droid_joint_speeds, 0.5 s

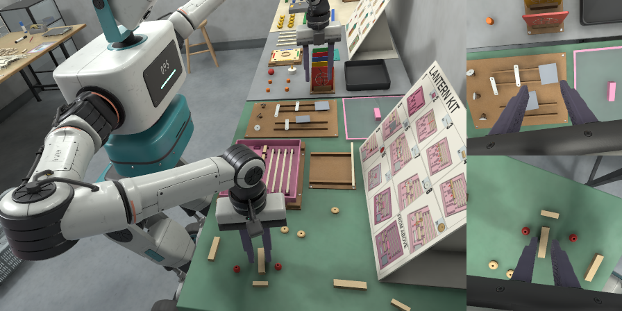R joints 112 64 -122 113 -86 76 -55, 409 -319 23, 0 0 -100, -98 -18 0, 25. L joints 122 44 -125 85 -67 81 -53, 516 305 123, 0 0 -100, 100 8 0, 58. Torso joints 271. Base. Camera 548 -725 647, -27 74 -62, 96 22 -16

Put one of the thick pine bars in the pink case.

[-0.01, -0.02, -0.06, -0.01, -0.02, -0.07, 0.00, 0.80, 0.00, 0.00, 0.00, 0.00, 0.00, 0.00, 0.00, 0.55, 0.000, 0.000, 0.000, 0.000]
